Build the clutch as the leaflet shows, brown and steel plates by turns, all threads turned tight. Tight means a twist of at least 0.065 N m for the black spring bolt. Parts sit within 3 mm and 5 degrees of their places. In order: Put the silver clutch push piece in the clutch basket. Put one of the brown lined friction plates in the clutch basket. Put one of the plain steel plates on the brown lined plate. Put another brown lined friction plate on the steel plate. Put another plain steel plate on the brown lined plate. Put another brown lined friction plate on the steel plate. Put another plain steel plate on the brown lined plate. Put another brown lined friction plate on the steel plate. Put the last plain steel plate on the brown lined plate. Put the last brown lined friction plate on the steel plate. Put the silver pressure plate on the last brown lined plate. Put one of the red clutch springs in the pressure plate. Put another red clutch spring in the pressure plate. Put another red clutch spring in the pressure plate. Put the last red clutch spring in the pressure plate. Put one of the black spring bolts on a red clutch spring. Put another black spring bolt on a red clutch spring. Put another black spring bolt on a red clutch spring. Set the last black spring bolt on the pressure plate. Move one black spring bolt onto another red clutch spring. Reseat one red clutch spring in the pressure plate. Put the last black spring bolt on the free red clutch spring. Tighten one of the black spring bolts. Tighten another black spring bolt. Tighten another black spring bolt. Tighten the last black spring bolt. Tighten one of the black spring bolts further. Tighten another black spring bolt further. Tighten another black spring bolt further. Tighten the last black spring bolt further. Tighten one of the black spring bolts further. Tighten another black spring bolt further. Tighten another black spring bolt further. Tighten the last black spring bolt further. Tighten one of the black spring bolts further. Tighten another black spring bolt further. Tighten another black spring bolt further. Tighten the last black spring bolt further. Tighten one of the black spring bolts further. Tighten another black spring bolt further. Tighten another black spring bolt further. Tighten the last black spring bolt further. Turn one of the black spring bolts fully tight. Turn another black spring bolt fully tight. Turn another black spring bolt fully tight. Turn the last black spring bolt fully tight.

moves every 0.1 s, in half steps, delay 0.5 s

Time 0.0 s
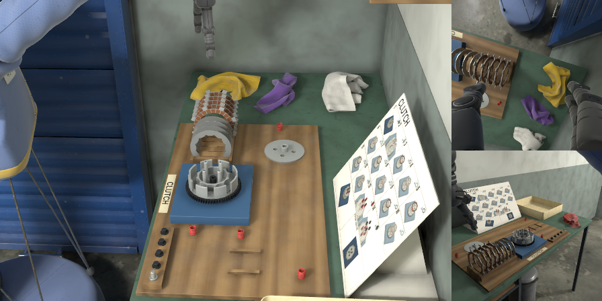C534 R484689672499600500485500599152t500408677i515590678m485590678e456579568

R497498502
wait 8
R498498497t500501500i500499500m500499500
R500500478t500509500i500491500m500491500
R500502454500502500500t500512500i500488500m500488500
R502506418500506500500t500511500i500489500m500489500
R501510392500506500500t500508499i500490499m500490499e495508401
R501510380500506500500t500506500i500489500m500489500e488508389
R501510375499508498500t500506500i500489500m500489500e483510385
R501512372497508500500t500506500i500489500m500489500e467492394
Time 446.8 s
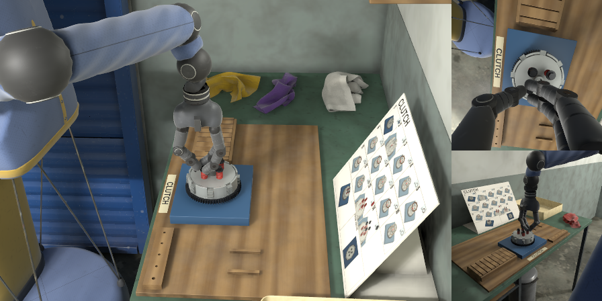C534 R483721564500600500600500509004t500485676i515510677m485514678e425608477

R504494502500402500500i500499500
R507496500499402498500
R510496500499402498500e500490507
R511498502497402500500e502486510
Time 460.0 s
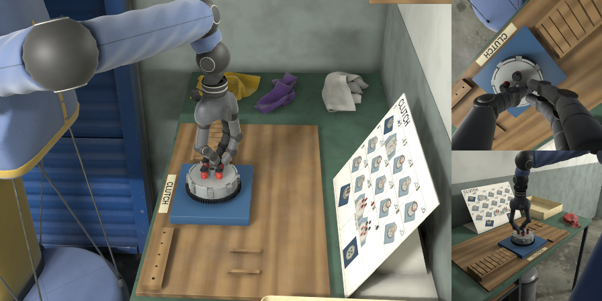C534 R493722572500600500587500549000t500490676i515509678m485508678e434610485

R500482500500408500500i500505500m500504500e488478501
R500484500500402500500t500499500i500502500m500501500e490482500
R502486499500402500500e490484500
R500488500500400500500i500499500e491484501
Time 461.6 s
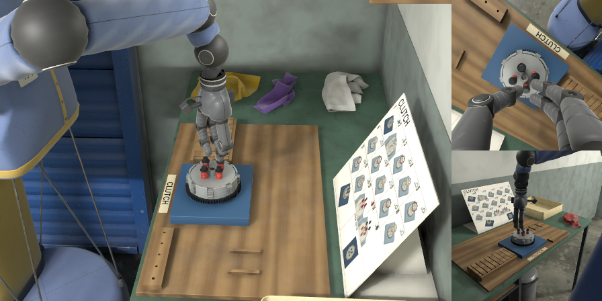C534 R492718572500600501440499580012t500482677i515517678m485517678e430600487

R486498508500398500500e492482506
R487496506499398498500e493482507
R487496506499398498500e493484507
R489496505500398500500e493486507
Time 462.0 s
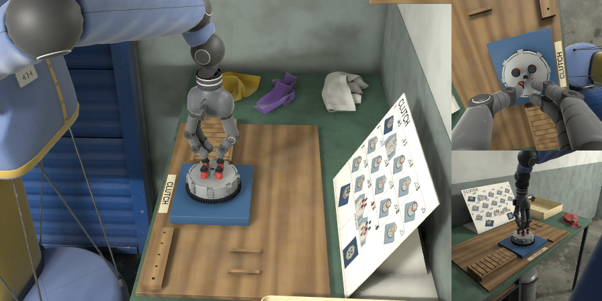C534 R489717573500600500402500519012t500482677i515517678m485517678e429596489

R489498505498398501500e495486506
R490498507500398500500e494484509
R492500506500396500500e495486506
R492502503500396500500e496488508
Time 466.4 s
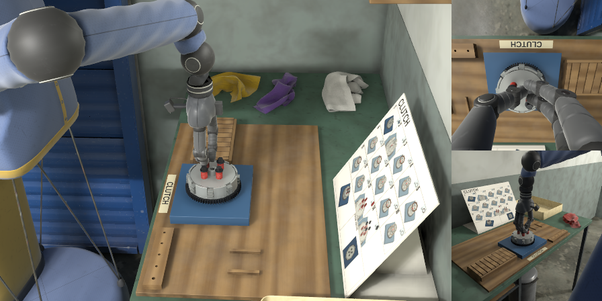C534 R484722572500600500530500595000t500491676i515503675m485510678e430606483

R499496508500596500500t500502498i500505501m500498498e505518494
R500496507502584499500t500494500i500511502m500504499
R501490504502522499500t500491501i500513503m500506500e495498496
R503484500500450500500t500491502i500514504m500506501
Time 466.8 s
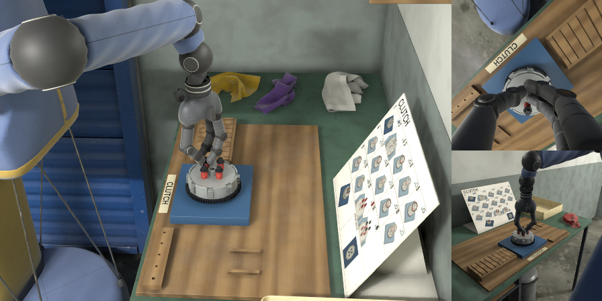C534 R483722572500600500585500552000t500491676i515503675m485510678e431608482

R502480499499410498500t500495501i500512503m500505500
R500484500500402500500i500503501m500502500e489486498
R499484498500400500500e488482501
R500488497497402500500i500498500m500499500e491484501
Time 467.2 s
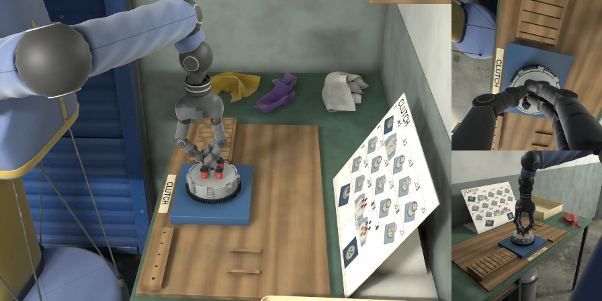C534 R483722573500600500600500506002t500486676i515509676m485514678e431610482

R500492497497402500500t500501500e493488500
R502494499500402500500e493490500
R502496496500402500500
R501498494498402501500e494490499
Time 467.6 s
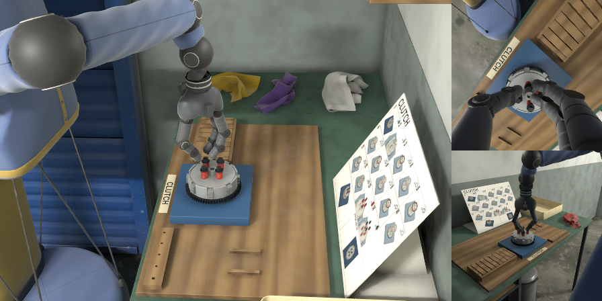C534 R484718572500600501574500567014t500481677i515518679m485517678e429606482

R501498494497404500500
R501496494499402498500e491488501
R501498494500402500500
R501496492500402500500e490488500
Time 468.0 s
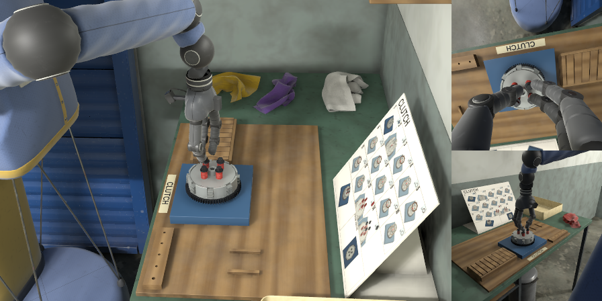C534 R484718571500600501513499599012t500482677i515517678m485517678e428603483

R501498492500402500500
R500498493499402498500
R498498494499404498500e492488503
R498496494497402500500
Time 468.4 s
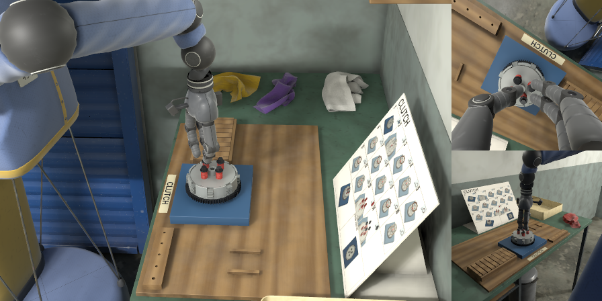C534 R485718570500600500446500584012t500482677i515517678m485517678e426600483

R498496494497402500500
R498498497500402500500e491488501
R498498497500402500500
R497496495500402500500
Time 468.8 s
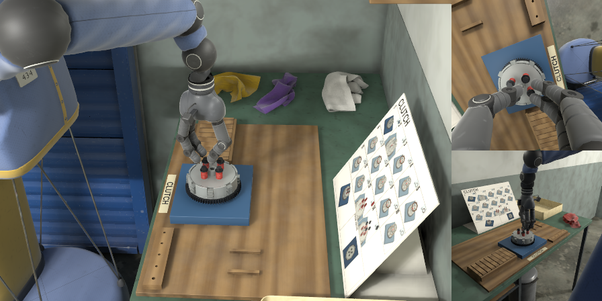C534 R485718567500600501404500529012t500482677i515517678m485517678e424597484

R496498498500402500500e492488503
R494498499499400498500
R494498499497398500500
R496500501497398500500e495486506
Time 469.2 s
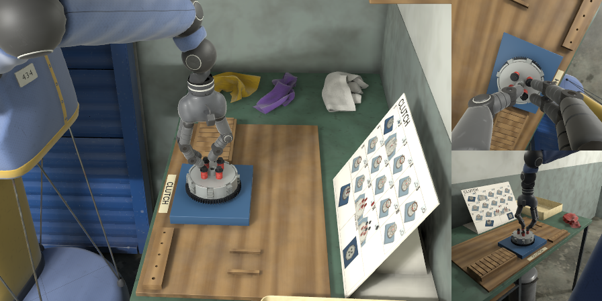C534 R485718566500600500408500460012t500482677i515517678m485517678e423593485

R497502502500398500500
R494506502500398500500e496490505
R496510501500398500500
R496512501500398500500t500505500i500494500m500496500e500492507
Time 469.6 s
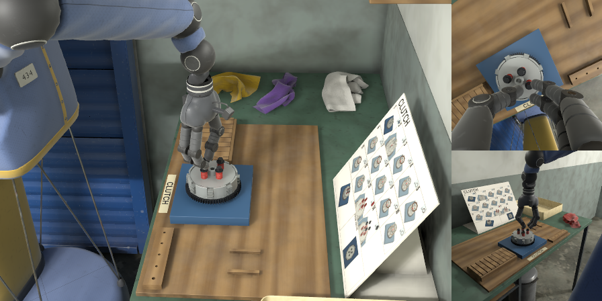C534 R484718565500600500457500410012t500482677i515517678m485517678e421590486

R496510501500400500500e499492508
R494508502499402498500t500505500i500494499m500495500e499490508
R496504501499434498500t500505500i500494499m500495500
Rt500505500i500495500m500495500
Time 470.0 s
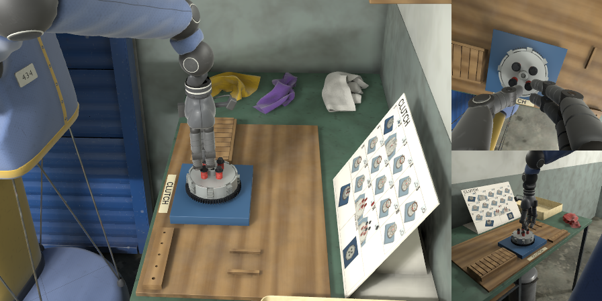C534 R484720565500600500529500404012t500482677i515517678m485517678e421587488

Rt500502499i500498499m500499499
Rt500506497i500496498m500497498
R500498503500504500500t500510495i500493496m500494497
R500498503500536500500t500511495i500492496m500493497
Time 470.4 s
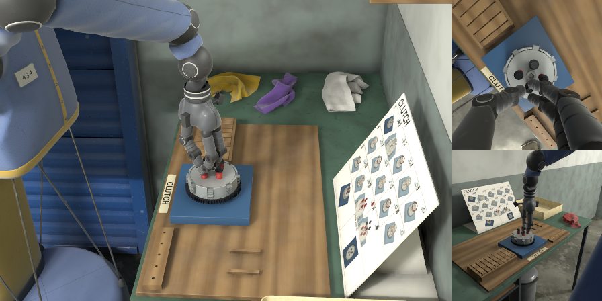C534 R483722565500600500580500440001t500488677i515511678m485512678e420585490

R501496504500576500500t500511495i500491496m500492497
R502496503500598500500t500511495e508520490
R502496503500602500500
R502496503500602500500e505520489
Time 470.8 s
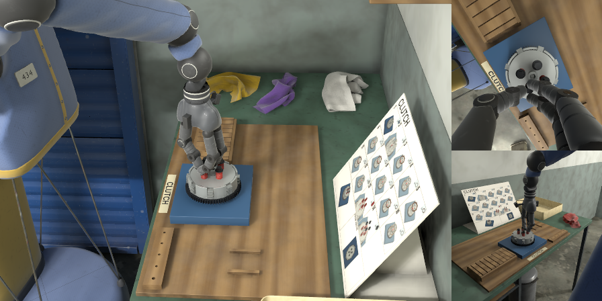C534 R483722565500600500581500441000t500489676i515509678m485510677e420585490

R503496500500602500500
R503496500500602500500e505522487
R502496499500602500500
R502496499502602499500e502520486
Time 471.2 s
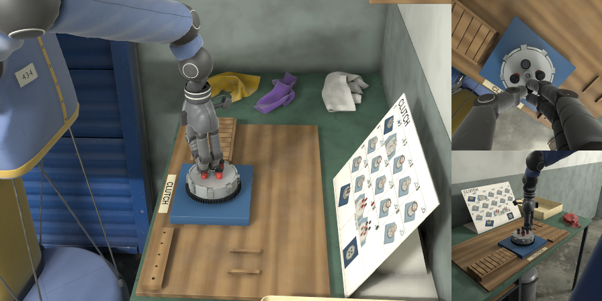C534 R484722565500600500532500405000t500490676i515509678m485509677e422588488

R502496499502604499500
R500496497500604500500
R499496498500602500500e504520488
R498496497500602500500
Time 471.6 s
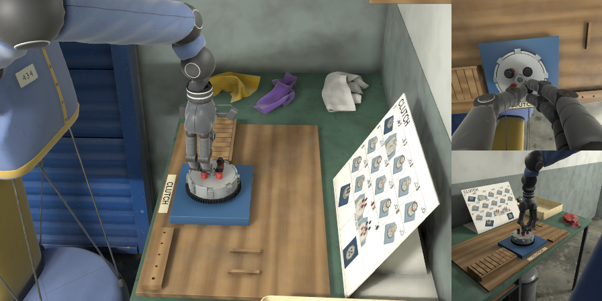C534 R484722565500600500461500408000t500490676i515509678m485509677e423592486

R498496497500600500500e500518486
R496496498500604500500
R496496498500602500500e501520487
R494496499500602500500
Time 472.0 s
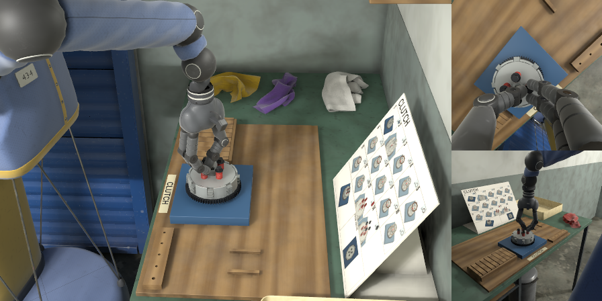C534 R485722564500600500409500459000t500490676i515509678m485509677e424596483

R494496499500600500500e501520487
R493496500501602502500e499516488
R493496500501600502500
R493496500500600500500
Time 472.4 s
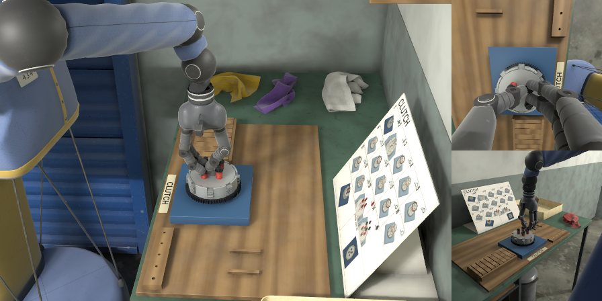C534 R485722564500600500405500530000t500490676i515509678m485509678e424600481

R492496503500598500500e500518490
R492496503500598500500e500516490
R493496505500598500500e501514492
R493496505500598500500e501514492
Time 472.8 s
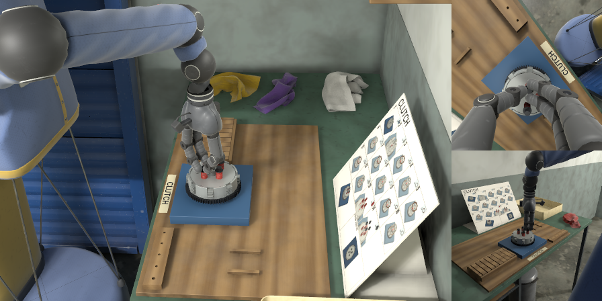C534 R485722563500600500449500586000t500490676i515509678m485509678e424603479

R495496506500598500500e503518491
R495496506500598500500e501514492
R495496506502596499500e501514494
R496496508500598500500e504518492
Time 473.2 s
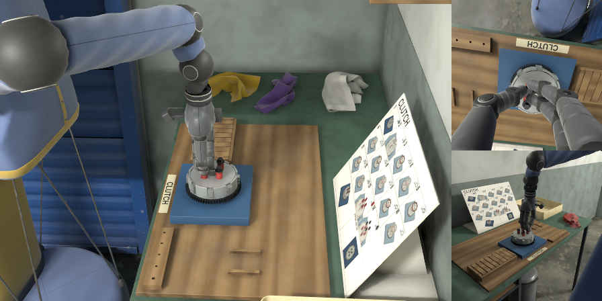C534 R484722563500600500517500599000t500490676i515509678m485510678e424606477

R497496507501598502500t500508496i500494497m500495497e505518494
R499496508501600502500t500501499i500500499m500500499
R499494506502576499500t500494500i500506500m500506500
R500488503499504498500t500492501i500507501m500507501e495498496
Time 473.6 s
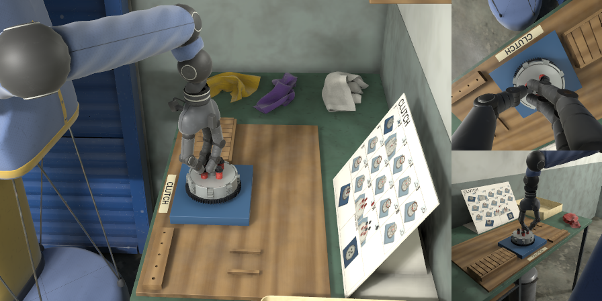C534 R483722563501600500577500564000t500490676i515509678m485510678e425608477

R500482500500438500500t500492501i500508501m500507501e488480501
R500482500498406501500t500496500i500504500m500503500
R500484500500402500500t500499500m500501500
R500486500500400500500e490486500
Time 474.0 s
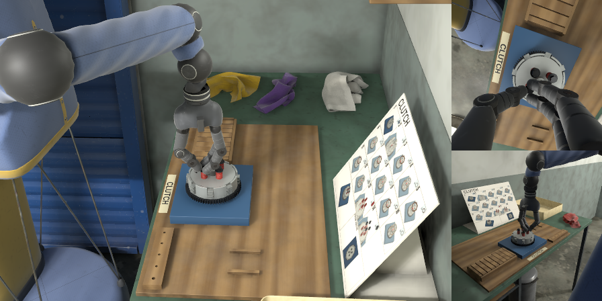C534 R483722564500600500600500504000t500488676i515510678m485511677e426611476

R502488499500402500500i500499500
R504492499499402498500
R506496501497402500500e500492503
R508496501497402500500
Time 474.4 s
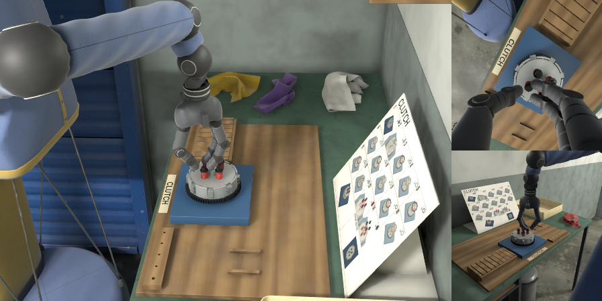C534 R483719564500600500583500556013t500481677i515517678m485517678e424607477

R509496503498402501500e500486507
R511498502500402500500e499488508
R511496502500402500500e499488508
R511496502499404498500e501490509
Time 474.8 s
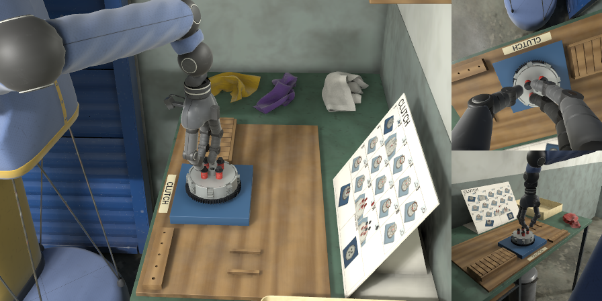C534 R484718563500600500527500596012t500482677i515516678m485517678e423604477

R512498504499402498500e502488510
R513498505499402498500e504488512
R513496505498402501500e504486512
R513496505498402501500e505488511
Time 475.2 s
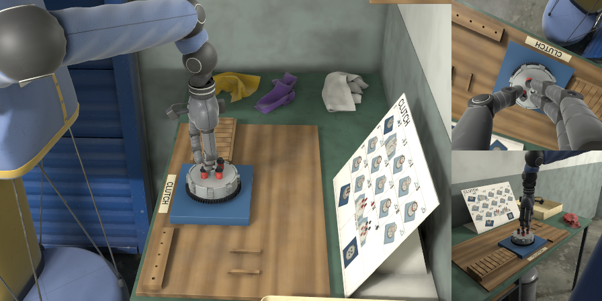C534 R487718563500600500450499587012t500482677i515516678m485517678e423601480

R512496504500402500500e502488510
R509498503499402498500e502488510
R509498506499402498500e502486513
R507496507499400498500e502486513
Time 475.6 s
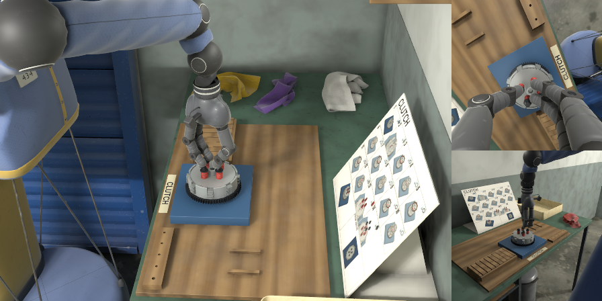C534 R489718563500600500409500542012t500482677i515516678m485517678e424598483

R506496505500398500500e499484513
R503496505500398500500e499484513
R502498503500400500500
R501498504499400498500e498484514
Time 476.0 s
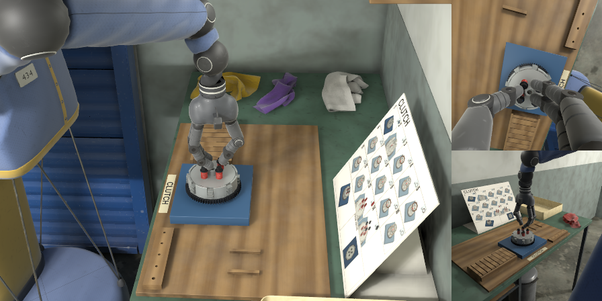C534 R492718564500600500404500473012t500482677i515516678m485517678e425594486

R498500504499398498500
R495504503500398500500
R497508502500398500500e498486511
R496512501498398501500t500501500i500499500m500499500e500484514
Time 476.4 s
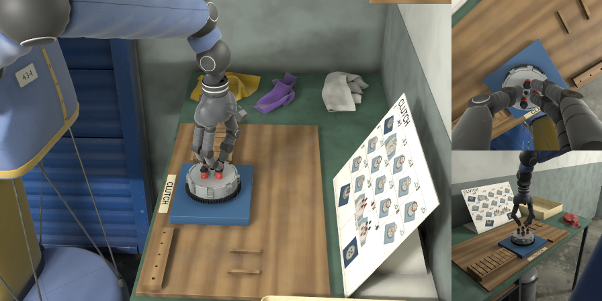C534 R493718564499600500446500416012t500482677i515516678m485517678e425590489

R494510502497398500500t500505500i500495500m500495500e500484514
R494510502500398500500e500488510
R496506501500410500500t500505500i500495500m500495500
R497504500500446500500t500505500i500495500m500495500
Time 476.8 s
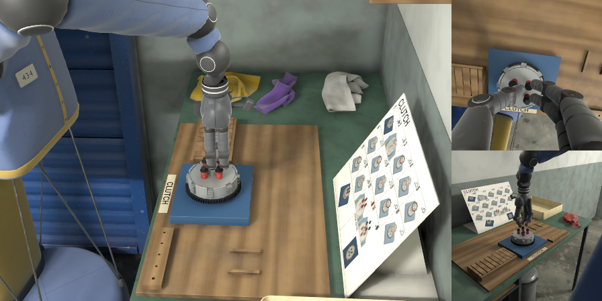C534 R493719564500600500516500401012t500482677i515516678m485517678e424586492

R498500501t500505500i500495500m500495500
R498498501500498500500t500501499i500499499m500499499
Rt500505497i500496498m500497498
Rt500509495i500494496m500494496
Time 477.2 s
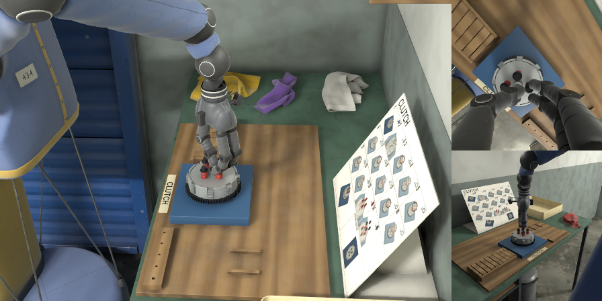C534 R492722564500600500576500435003t500487677i515512678m485513678e424583495

R500498503500512500500t500510495i500493496m500493496
R501498504500550500500i500493497m500493497
R502496503500584500500e507520485
R502496503500600500500t500509496
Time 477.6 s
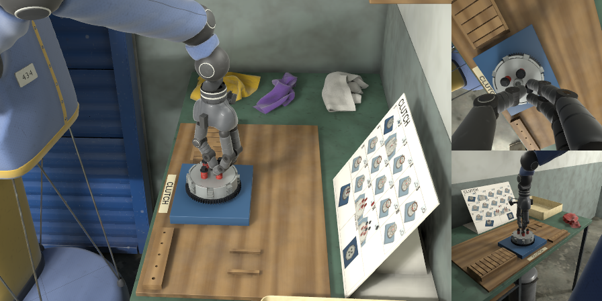C534 R492722564500600500582500442000t500488676i515510678m485510678e424583496

R501496502500602500500
R503496500500604500500e506526484
R503496500499602498500
R501496502499602498500
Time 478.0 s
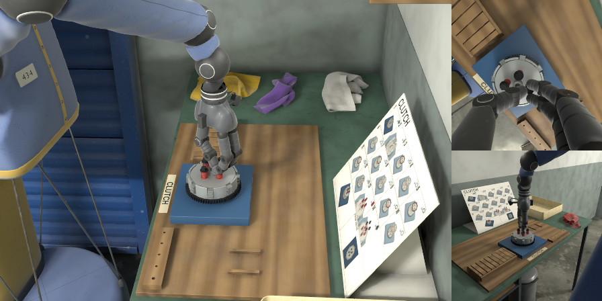C534 R493722564500600500560500420000t500489675i515508677m485510677e425585494

R500496500500602500500e505524482
R500496497500602500500
R499496498500602500500
R499496498500602500500e505526482
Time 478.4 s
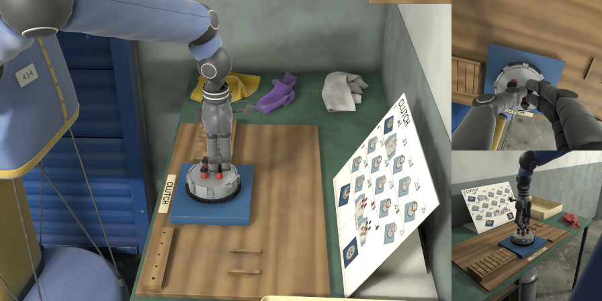C534 R493722564500600500490500400000t500489676i515508677m485510677e426590491

R499496498500602500500
R497496500500602500500e502522486
R497496500500602500500
R496496498500602500500e501522484
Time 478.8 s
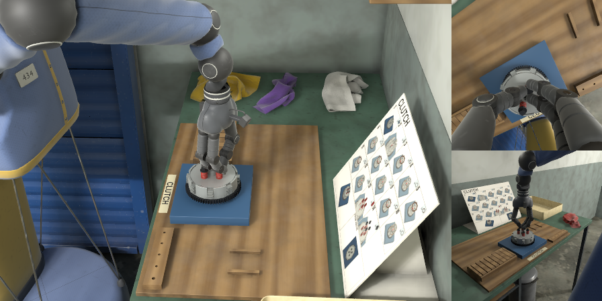C534 R494722564500600500426500433000t500489676i515507677m485510677e427595488

R496496498500602500500
R494496499500602500500e501522484
R494498499500602500500
R494498502500602500500e502524486
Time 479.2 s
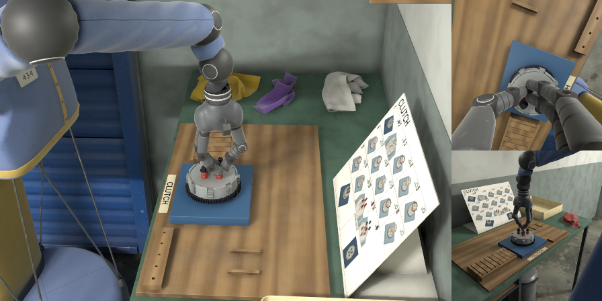C534 R494722563500600500400500499000t500489676i515507677m485510677e427599485

R494498502500602500500e501520487
R494498502500602500500
R495498503500600500500e502520489
R495498503502600499500
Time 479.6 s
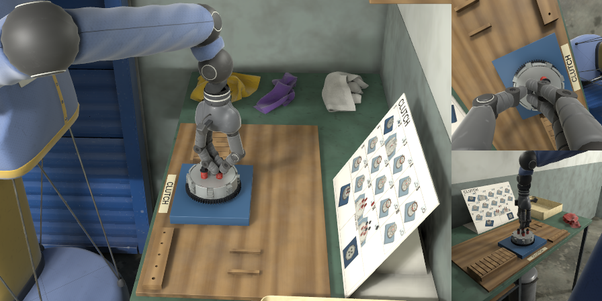C534 R494722562500600500425500566000t500490675i515506676m485511678e428603483

R495498503500598500500e502518489
R496498505500598500500
R496498505500598500500e504518495
R497496507500598500500
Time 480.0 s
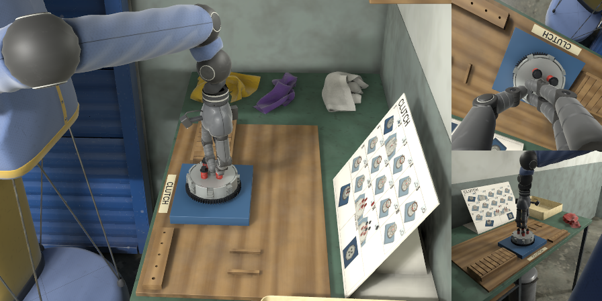C534 R493722562500600500489500599000t500490675i515505676m485511678e428607480

R497496507500598500500e504520492
R499498506502598499500m500492497e503516493
R499498506502598499500t500504498i500501500m500496498
R499496506500598500500t500497500i500507501m500502499
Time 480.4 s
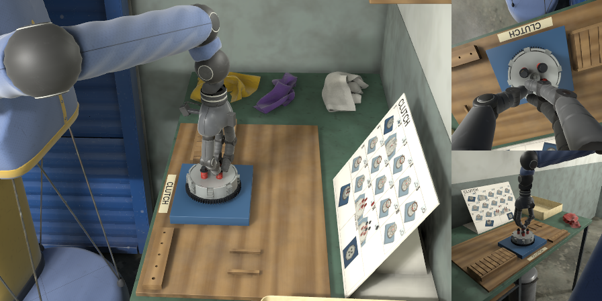C534 R492722562500600500556500583000t500490675i515505676m485511678e428610479

R501494504500548500500t500492501i500511502m500505500e502506499
R501486502500474500500t500491501i500512502m500506500
R499480498500420500500t500493502i500511502
R499482498500402500500t500497501i500504501e490482500
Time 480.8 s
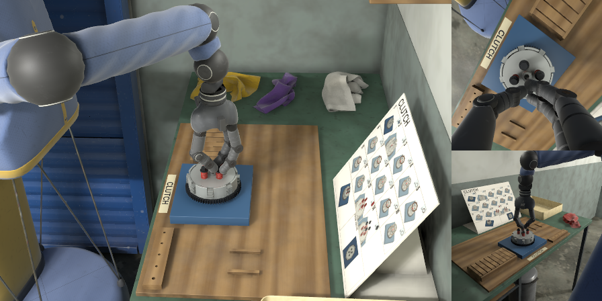C534 R492722563500600500596500526000t500490675i515505676m485511678e429613478

R500484497499400498500e490478502
R502486499499402498500t500501500i500499500e492478506
R501490502498402501500m500499501
R502492503498402501500i500499500
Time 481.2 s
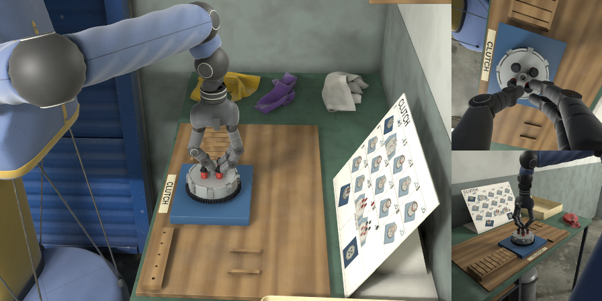C534 R492720563500600500595500530012t500482676i515516678m485516678e429612478

R502496506500400500500m500499500e500490507
R501498509500398500500
R502496513499398498500e502482513
R503498515499398498500e503484515
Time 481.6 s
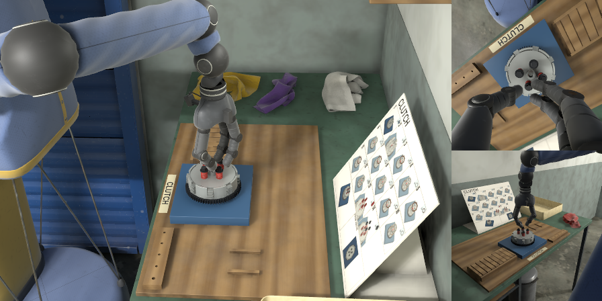C534 R493718562500600500553500585013t500482677i515517678m485517678e427607480

R503496515499398498500e503484515
R503498515498398501500e506488513
R503496515500400500500e506486515
R503498518500400500500e504484517
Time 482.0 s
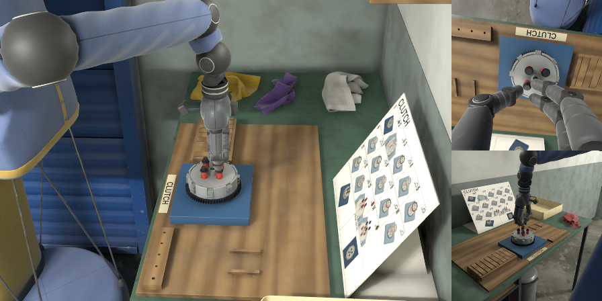C534 R493718564500600500483500599012t500482677i515517678m485516678e428604482

R501496519499398498500e504484517
R499496520499396498500e505484518
R498496518500398500500e504482519
R498498518500400500500e503482518
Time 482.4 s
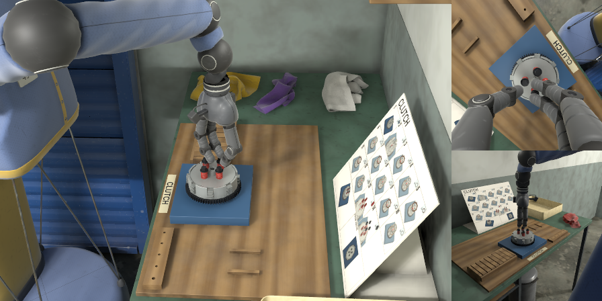C534 R494718566500600500422499562012t500482677i515517678m485516678e429600486

R499498516500400500500e503482518
R499498516499398498500
R498496514499398498500
R495496511500396500500e499482516
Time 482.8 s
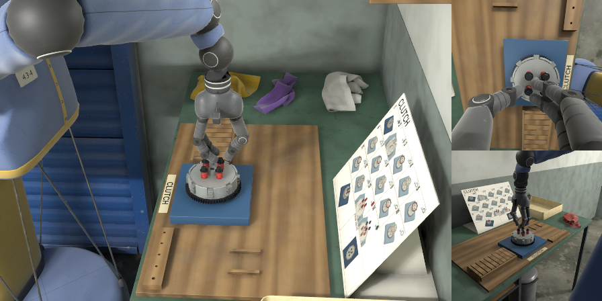C534 R495718570500600500400500493012t500482677i515517678m485516678e429595490

R496498508500398500500e497480517
R495500506500398500500e496482515
R495504506499398498500e496486512
R495506503499400498500e498488511
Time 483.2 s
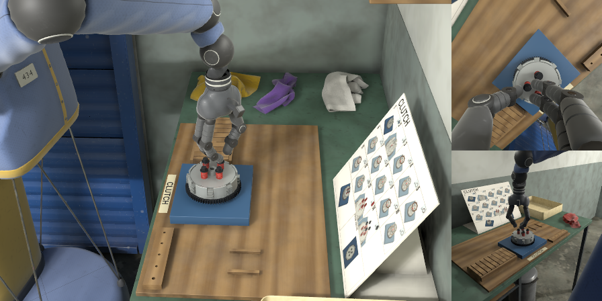C534 R495718572500600500430500429012t500482677i515517678m485516678e430591494

R496510501500400500500
R496510501498398501500t500505500i500495500m500495500
R496512501498396501500e500486514
R496508501500408500500t500505500i500494500e498484514
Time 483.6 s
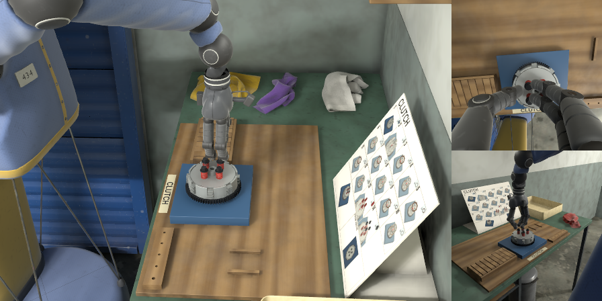C534 R494719574500600500497500400012t500482677i515517678m485516678e429586498

R496504501500444500500t500505500i500494500m500495500
Rt500505500i500494500m500495500
Rt500501500i500499500m500499500
Rt500505497i500496497m500497498
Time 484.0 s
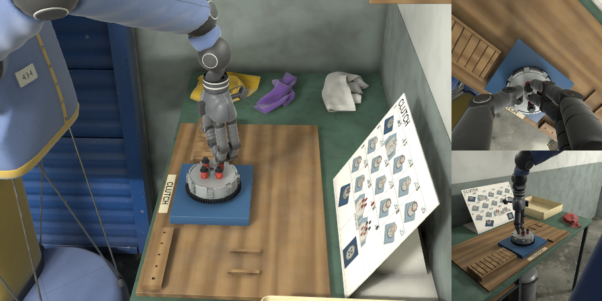C534 R493721573500600500565500424006t500485677i515514678m485513678e429583501

R500498503500510500500t500509495i500493496m500495497
R500498503500544500500m500494497
R501496504500580500500t500509496
R502496503502600499500t500510496i500493497m500493497e507526483
